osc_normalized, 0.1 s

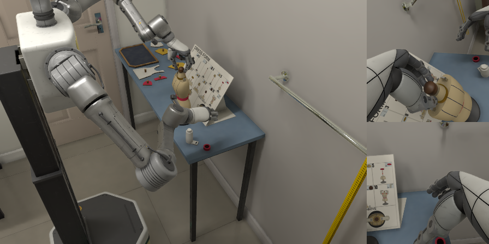R 593 -121 989, 34 55 -76, 92 -36 15, 100, tips 9 -7 134, 24 109 135, 7 109 135, -11 110 131. L 598 117 1115, -1 0 -100, -77 64 1, 30, tips 15 -28 134, 25 -74 136, 7 -73 135, -11 -43 71. Base. Camera 45 -1137 1916, 31 70 -64, 91 -42 -1

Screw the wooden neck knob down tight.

[0.000, 0.000, 0.000, 0.000, 0.000, 0.000, -0.93, 0.000, 0.000, 0.000, 0.000, 0.000, 0.000, 0.000, 0.000, 0.000, 0.000, 0.000, 0.000, -0.002, -0.003, 0.002, -0.001, -0.004, 0.287, 0.42, 0.000, 0.000, 0.000, 0.000, 0.000, 0.000, 0.000, 0.000, 0.000, 0.000, 0.000, 0.000, 0.000, 0.000, 0.000]
